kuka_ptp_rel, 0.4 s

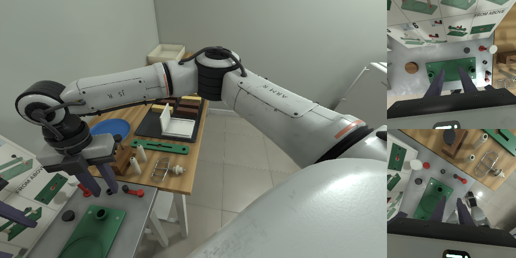R joints 92 7 -93 82 -81 87 97, 430 36 954, -10 4 -99, -38 -92 1, 34. L joints 122 45 -124 115 -73 72 107, 410 209 976, 0 0 -100, 72 -69 0, 45. Torso joints 387. Base. Camera 138 -47 1360, 59 -41 -69, -57 -82 0

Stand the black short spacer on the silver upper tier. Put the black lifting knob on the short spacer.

R: PTP_REL {A1 -3.74, A2 -6.15, A3 -2.07, A4 -17.30, A5 -1.84, A6 -3.16, A7 3.99}
L: PTP_REL {A1 -7.12, A2 -7.44, A3 -0.72, A4 -11.75, A5 -0.38, A6 -4.33, A7 11.32}
